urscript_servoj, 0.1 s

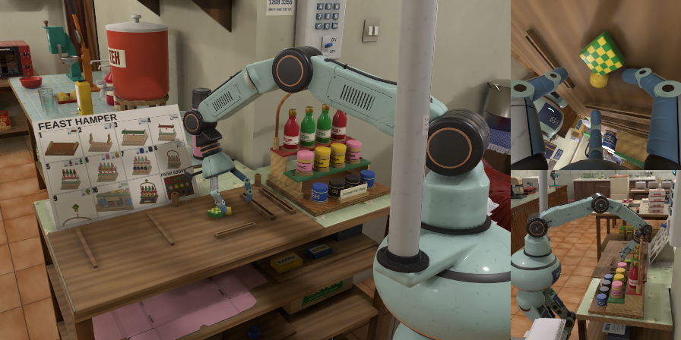R joints -23 62 59 2 81 76, 463 224 46, -48 -12 -87, 55 -81 -19, 84, tips 0 -51 146, 41 24 145, -44 25 147. Torso joints 282. Base. Camera -483 810 634, 75 -53 -40, -56 -82 3
servoj([-0.3933, 1.0867, 1.0240, 0.0272, 1.4223, 1.3191])
rq_move(105)
set_thumb([0.000, -0.051, 0.146])
set_index([0.041, 0.024, 0.145])
set_middle([-0.044, 0.025, 0.147])
set_torso([0.282])
set_base([0.000, 0.000, 0.0000])

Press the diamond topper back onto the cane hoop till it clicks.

servoj([-0.3923, 1.0941, 1.0029, 0.0281, 1.4480, 1.3193])
rq_move(56)
set_thumb([0.000, -0.052, 0.146])
set_index([0.077, 0.043, 0.139])
set_middle([-0.044, 0.026, 0.147])
set_base([0.000, 0.000, -0.0001])
